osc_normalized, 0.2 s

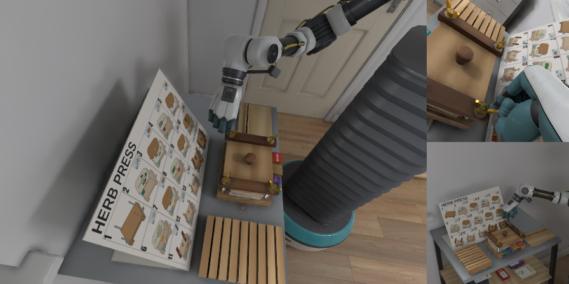R 496 -373 120, 1 2 -100, 87 49 2, 0, tips 21 44 80, 17 52 126, 7 44 74, -10 41 66, -22 39 60. Base. Camera 841 -141 608, -46 -37 -80, -70 71 8

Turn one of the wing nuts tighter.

[-0.005, -0.002, -0.003, 0.000, 0.000, 0.000, 1.00, 0.000, 0.000, 0.000, 0.007, -0.020, -0.008, 0.000, 0.000, 0.000, 0.000, 0.000, 0.000, 0.000, 0.000, 0.000, 0.000, 0.000, 0.000]
